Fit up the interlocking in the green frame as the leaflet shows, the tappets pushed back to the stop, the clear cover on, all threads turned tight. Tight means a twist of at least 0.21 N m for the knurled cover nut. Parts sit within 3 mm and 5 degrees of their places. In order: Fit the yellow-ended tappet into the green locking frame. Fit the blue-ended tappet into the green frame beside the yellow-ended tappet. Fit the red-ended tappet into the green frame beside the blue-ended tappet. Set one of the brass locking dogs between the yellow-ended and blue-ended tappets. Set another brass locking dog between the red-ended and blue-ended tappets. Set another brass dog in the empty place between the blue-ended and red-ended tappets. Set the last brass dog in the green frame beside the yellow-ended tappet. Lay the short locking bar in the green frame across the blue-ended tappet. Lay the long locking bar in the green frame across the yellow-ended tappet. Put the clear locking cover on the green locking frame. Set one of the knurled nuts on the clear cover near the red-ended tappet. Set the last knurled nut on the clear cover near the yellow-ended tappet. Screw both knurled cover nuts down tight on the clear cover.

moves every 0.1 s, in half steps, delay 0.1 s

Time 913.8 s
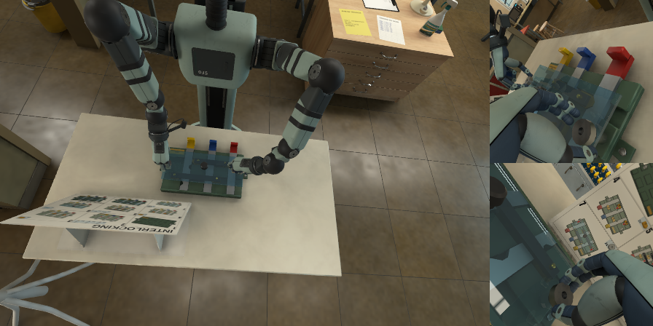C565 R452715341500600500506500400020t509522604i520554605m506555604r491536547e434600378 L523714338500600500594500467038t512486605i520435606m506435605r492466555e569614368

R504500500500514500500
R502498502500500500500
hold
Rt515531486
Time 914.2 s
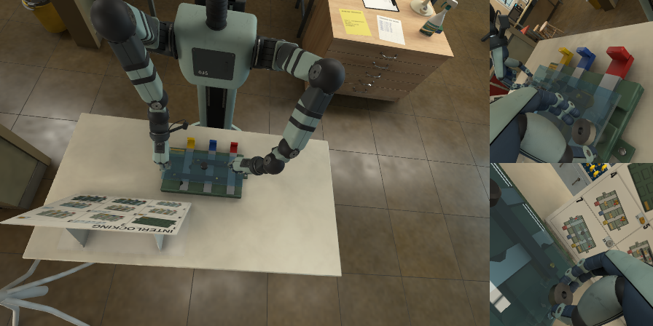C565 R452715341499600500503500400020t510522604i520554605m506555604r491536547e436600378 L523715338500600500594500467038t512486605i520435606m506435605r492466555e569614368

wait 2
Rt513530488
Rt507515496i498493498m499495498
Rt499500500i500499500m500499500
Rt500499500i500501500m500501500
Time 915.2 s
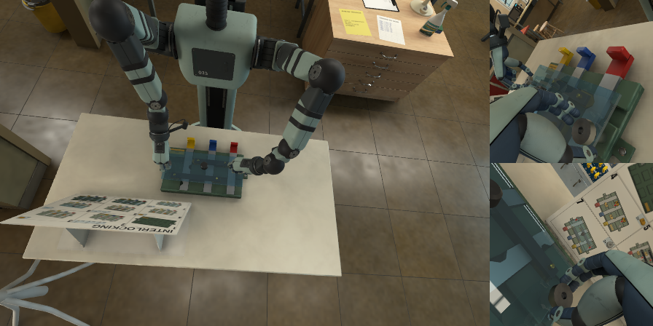C565 R453715341500600500502500400025t509519604i520556605m506557604r491536547e437600378 L523715338500600500594500467038t512486605i520435606m506435605r492466555e569613368

Rt503492500i500508500m500509500r500499504
Rt503493500m500507501
Rt501498500m500503501r500499504
Rr500499504 L500500502500476500500t501497500i500502500m500502500
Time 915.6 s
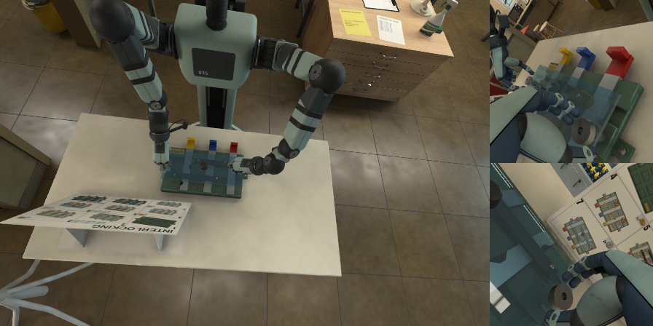C565 R453715341500600500502500400040t513512604i520564605m506565605r491535551e437600378 L523715338499600500594500467038t512486605i520435606m506435605r492466555e569613368

Rt500502500r500499504 L500502504500430500500t501488498i499507499m500506499r500500499
L502500504502398500500t501497499i500503499m500502499r500501500
L502498504502388500500t500501500i500500499m499500500
Rr500500501 L498498504500386500500t501504501m500498501r500500501
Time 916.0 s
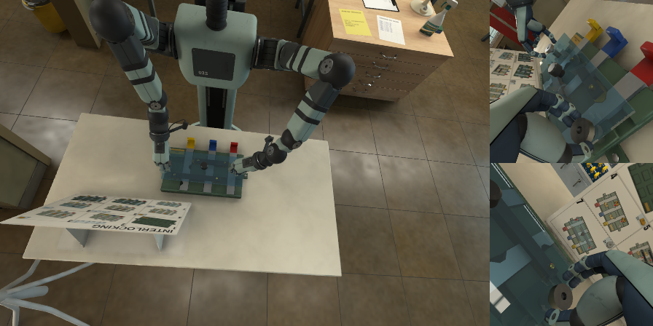C565 R453715341499600500502500400038t513514604i520565605m506565605r491534555e437600378 L523715338500600501598500519029t512481604i520439605m505439605r492466555e575612372

L496498502500386498500i500499501
L496498500500394500500e462480495
L498498500498410500500
L498500502500422500500
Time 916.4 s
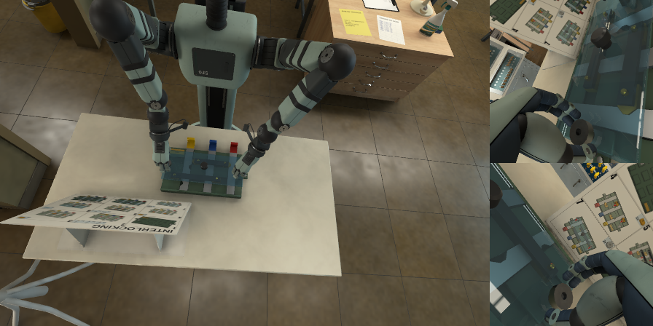C565 R453715341500600500502500400038t513514604i520565605m506565605r491534555e437600378 L523715338500600500550500587035t513484605i520438606m505437606r492466556e570606374

L498498502500426500500t500496500i500504500m500504500e386476483
L498498502500424500500t500494500i500507500m500506500e376484487
L498498502500424500500t500494500m500506500
L498498500498436500500t500495500i500507500m500506500
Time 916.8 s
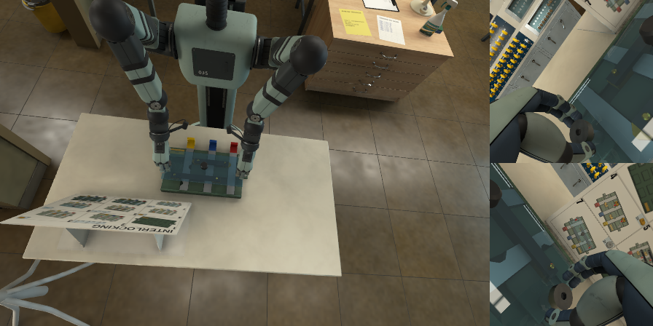C565 R453715341499600500502500400038t513514604i520565605m506565605r491534555e437600378 L523715338500600501505499600027t513481605i520442606m505441606r492466556e552602372

L498498500498464500500t500500499i500502499m500506499
Lt501490497i499506498m500505497r500500499
L502500502500498500500t502478493i499510496m499510495r500500497
Lt503473491i498512496m499512494
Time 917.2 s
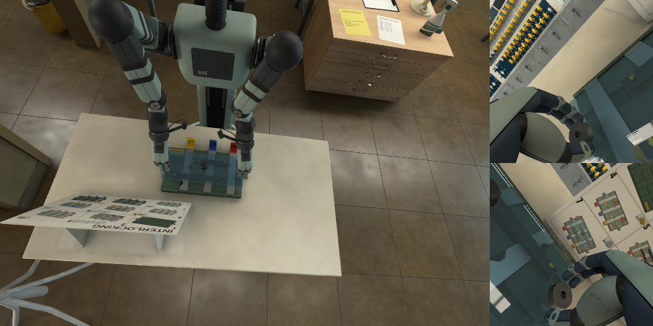C565 R452715341500600500502500400038t513514604i520565605m506565605r491534555e437600378 L523715338500600500483500599022t512480604i520446605m506444605r492466555e537602372

Lt502476492i499510497m499511496
L502498502500504500500t503472490i498512496m500513495r500500498
L504498502502518500500t503471489i498514496m500514494r500500498
L506498502502530498500t503471488i498514495m500515493r500500498
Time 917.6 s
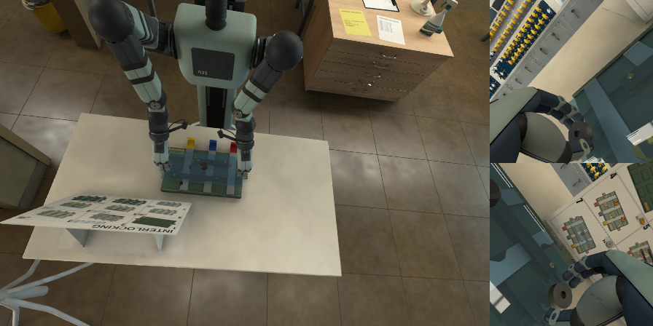C565 R452715341500600500502500400038t513514604i520565605m506565605r491534555e437600378 L523715338500600500485500599020t513478604i520446605m505444605r492466552e537602372

L504498502500536500500r500500498
L504498502498536500500t500471488m499514494r500500498
L502498502498536500500
L500498502500534500500t495471487r500499498
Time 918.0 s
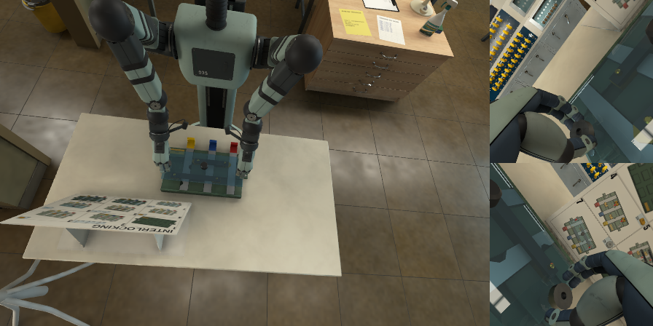C565 R452715341500600500502500400038t513514604i520565605m506565605r491534555e437600378 L523715338500600500510500599019t519477604i521446605m506445605r492466550e549602372

L500498502500492500500
hold
Lt491472488r500499499
hold
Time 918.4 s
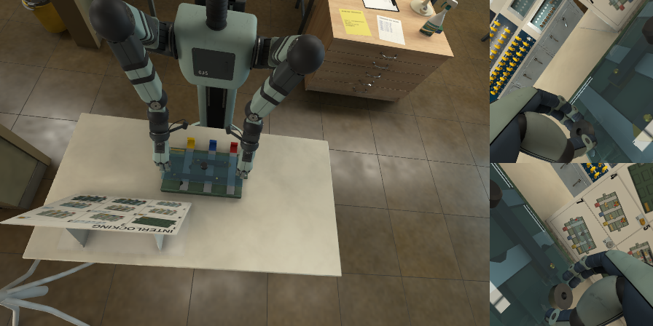C565 R452715341500600500502500400038t513514604i520565605m506565605r491534555e437600378 L523715338501600500510500600019t519477604i521446605m505446605r492465548e550602372

hold
L502498502500514502500
L500498502500530502500t492471488r500499499
L502498502500536500500
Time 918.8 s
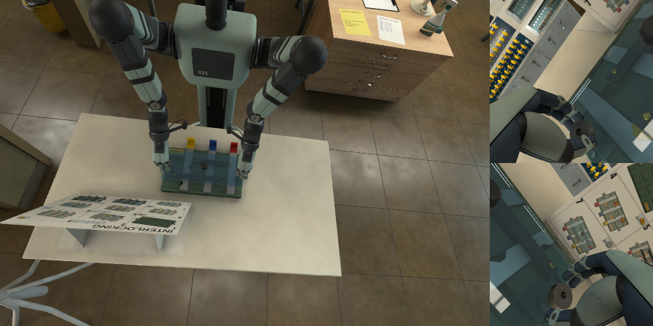C565 R452715341500600500502500400038t513514604i520565605m506565605r491534555e437600378 L523715338500600500515500599019t518477604i521446605m505446605r492464548e552603372

L502498502500536500500
L500500502500488500500t489471487m500512494
hold
L500498502
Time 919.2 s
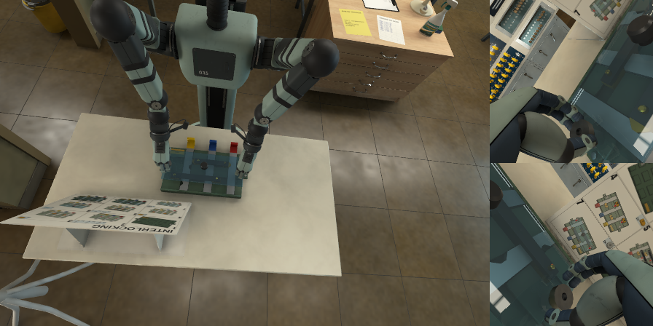C565 R453715341499600500502500400038t513514604i520565605m506565605r491534555e436600378 L523715338499600500521500598019t518477604i521445605m505445605r492463547e560604372

hold
Lt490472487
Lt495485496i499508498m500507498
Lt500499500i500501500m500501500
